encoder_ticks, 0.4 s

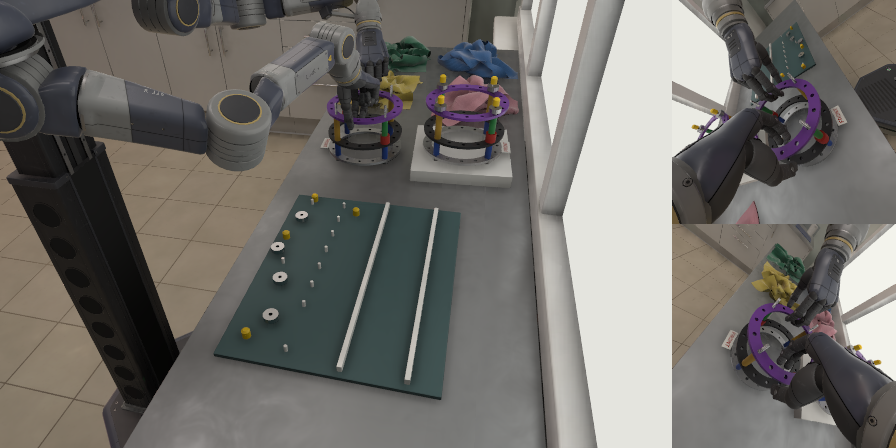R joints -23 75 -72 53 71 -58 -9, 439 294 124, 4 0 -100, 17 99 1, 32, tips 15 24 125, 24 70 126, 7 71 125, -10 40 59, -22 40 54. L joints 79 75 -76 65 108 -94 -90, 433 454 123, 4 0 -100, -25 97 -1, 34, tips 15 -23 124, 24 -71 125, 6 -72 125, -10 -40 59, -22 -39 55. Torso joints 664. Base. Camera 675 -721 641, -22 76 -62, 97 24 -4
1782,2905,1232,2649,2851,1392,1942,32,15,24,125,24,70,126,7,71,125,-10,40,59,-22,40,54,2944,2901,1179,2785,3278,981,1025,34,15,-23,124,24,-71,125,6,-72,125,-10,-40,59,-22,-39,55,664,0,0,2048

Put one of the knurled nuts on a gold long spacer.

1781,2906,1232,2648,2851,1392,1942,32,15,23,125,24,71,126,7,70,125,-10,41,62,-21,39,60,2946,2907,1170,2788,3287,986,1025,35,15,-22,124,24,-72,125,6,-72,125,-10,-41,64,-21,-39,58,665,0,0,2048
